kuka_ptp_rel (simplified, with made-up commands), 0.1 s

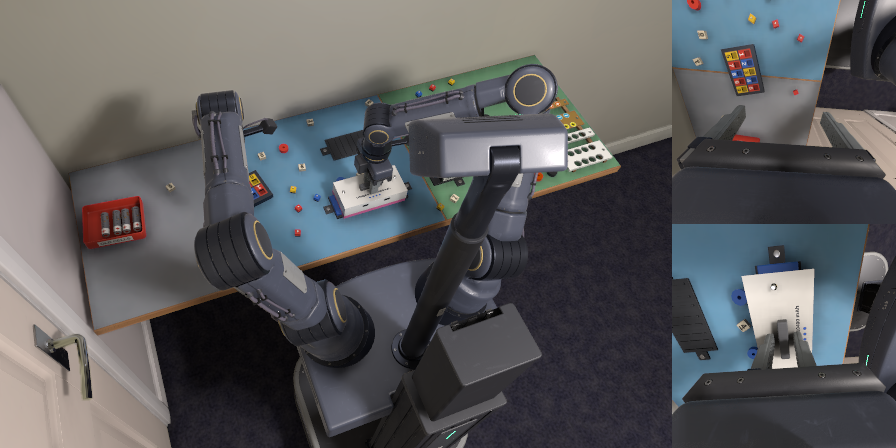R joints 5 36 43 112 -46 63 -26, 381 -64 68, 0 -1 -100, -100 0 0, 28. L joints -10 1 -4 100 -20 82 -81, 371 266 230, 0 0 -100, -100 0 0, 110. Torso joints 429. Base. Camera -326 335 1202, 47 -21 -86, -35 -94 4

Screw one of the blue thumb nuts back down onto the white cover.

R: PTP_REL {A1 0.00, A2 -0.40, A3 0.30, A4 -0.32, A5 0.51, A6 0.55, A7 -0.34}
